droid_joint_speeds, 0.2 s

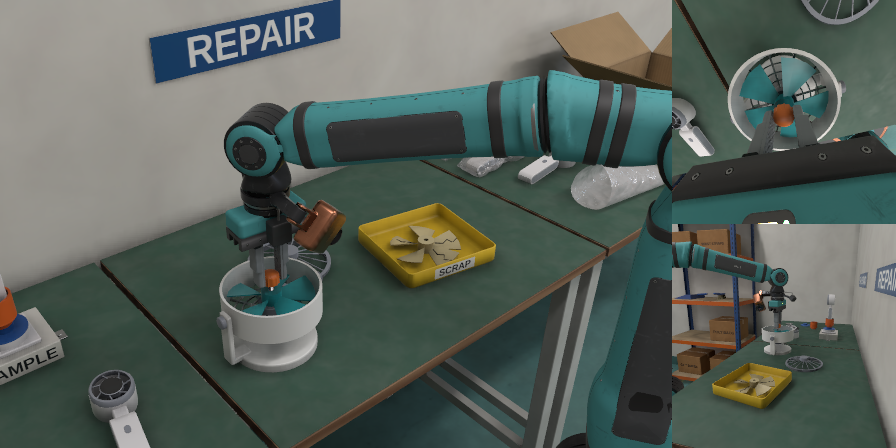R joints -39 -6 108 0 77 -143, 478 331 936, 0 0 -100, 2 -100 0, 27. Camera -307 732 1559, 71 -47 -52, -56 -83 0

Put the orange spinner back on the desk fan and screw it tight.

[0.00, 0.00, 0.05, 0.00, -0.06, 0.00, 1.00]
